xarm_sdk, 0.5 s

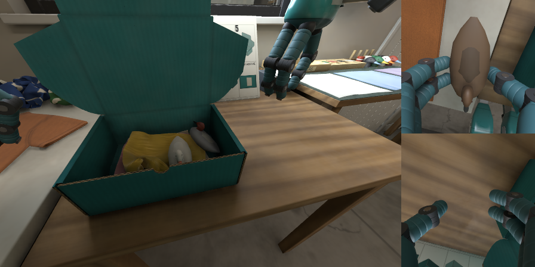R 416 -232 148, -1 0 -100, -43 90 1, 51, tips 0 -34 145, 12 33 146, -12 33 147. L 388 243 121, 4 10 -99, 20 -98 -9, 40, tips 0 30 145, 12 -28 146, -12 -26 146. Base. Head -12 38. Camera 189 -18 238, 77 -16 -61, -21 -98 0
right.set_servo_cartesian([415.8, -231.7, 147.7, 179.6, -0.4, -154.3])
right.set_gripper_position(341)
right.move_thumb(0.0, -34.4, 145.2)
right.move_index(11.5, 33.4, 146.3)
right.move_middle(-11.5, 33.0, 146.5)
left.set_servo_cartesian([388.3, 242.7, 121.1, -174.9, -3.4, 11.1])
left.set_gripper_position(270)
left.move_thumb(0.0, 30.1, 145.0)
left.move_index(11.5, -27.9, 146.4)
left.move_middle(-11.5, -26.2, 146.4)
base.move(0.0, 0.0, 0.0)
head.move(-12.0, 37.9)

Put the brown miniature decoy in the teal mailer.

right.set_servo_cartesian([415.8, -231.6, 147.8, 179.6, -0.4, -154.3])
right.set_gripper_position(344)
right.move_index(11.5, 33.6, 146.8)
right.move_middle(-11.5, 33.1, 146.4)
left.set_servo_cartesian([383.7, 162.4, 122.2, -172.0, -2.8, 10.6])
left.set_gripper_position(171)
left.move_thumb(0.0, 7.7, 137.7)
left.move_index(11.5, -10.1, 141.5)
left.move_middle(-11.5, -9.7, 141.8)
